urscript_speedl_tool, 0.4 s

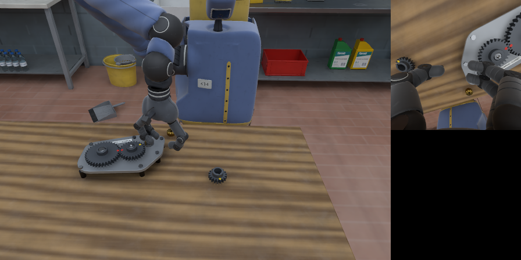R -104 585 690, -2 100 2, -88 -3 47, 45, tips 0 -35 158, 15 33 161, -15 33 160. Base. Camera 1546, 0 61 79, 100 0 0

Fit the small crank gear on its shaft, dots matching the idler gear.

speedl(in_tool([-0.046, -0.246, 0.025, 0.03, 0.03, -1.18]), a=5)
rq_move(179)
set_thumb([0.000, 0.000, 0.000])
set_index([0.000, 0.000, 0.000])
set_middle([0.000, 0.000, 0.000])
set_base([0.000, 0.000, -0.002])
